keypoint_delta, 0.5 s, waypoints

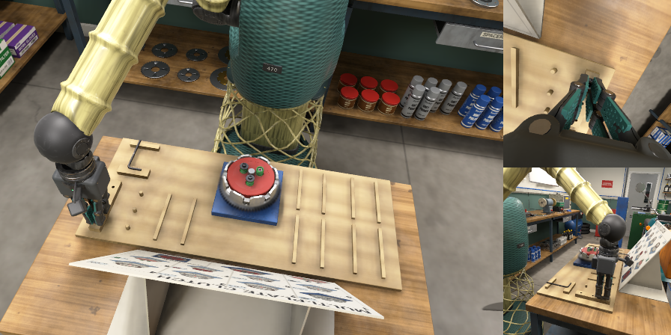R -275 703 427, -1 100 1, -99 -1 12, 8. Camera 752, 6 78 63, 100 -8 0

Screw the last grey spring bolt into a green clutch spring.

R509480502492501502507501500
